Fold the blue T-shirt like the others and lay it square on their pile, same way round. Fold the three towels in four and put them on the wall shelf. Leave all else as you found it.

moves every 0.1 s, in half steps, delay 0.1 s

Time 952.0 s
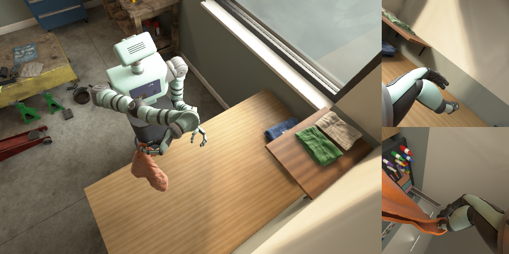C561 R460673325402516492505483402000t511531605i521542605m501542606e443695384 L514762372466510406406500534041t512487605i518434605m504434606e480803473

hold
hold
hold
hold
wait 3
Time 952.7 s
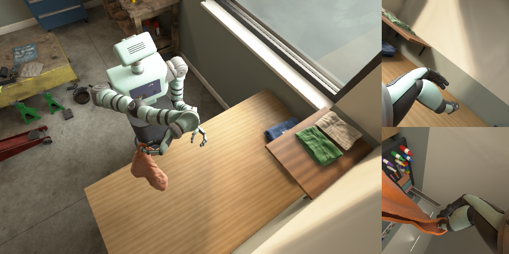C561 R460673325402516492505483402000t511531605i521542605m501542606e443695384 L514762372466510406406500534041t512487605i518434605m504434606e480803473

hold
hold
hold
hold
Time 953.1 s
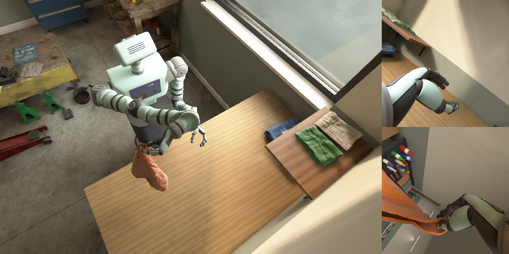C561 R460673325402516492505483402000t511531605i521542605m501542606e443695385 L514762372466510406406500534041t512487605i518434605m504434606e480803473

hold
L472498502498498500500e498502511
L447500503e492502522
L440500504498500500500e491502524
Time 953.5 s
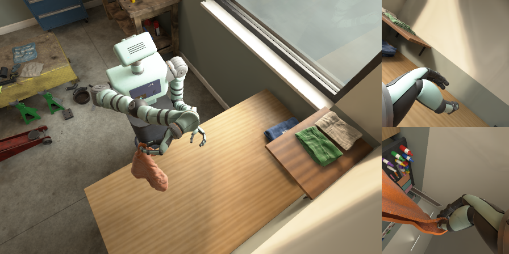C561 R460673325402516492505483402000t511531605i521542605m501542606e443694385 L512762372467510406406500533041t512487605i518434605m504434606e480804474

L440500504496500501500e492502522
L441502502e494502522
L441502502496500501500e495500517
L441502502496500501500e497500517
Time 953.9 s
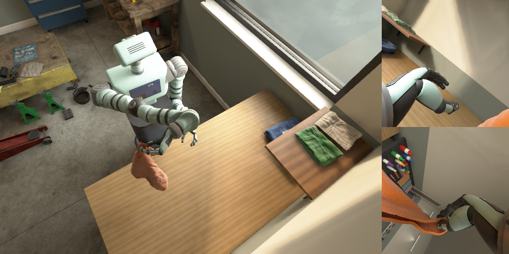C561 R460673325402516492505483402000t511531605i521542605m501542606e443694385 L499763373468508406405500533041t512487605i518434605m504434606e477804479

L441502502496500501500e499502513
L449500498e499500504
L458500492498500500500e501500496
R496498503 L461500490e504500491
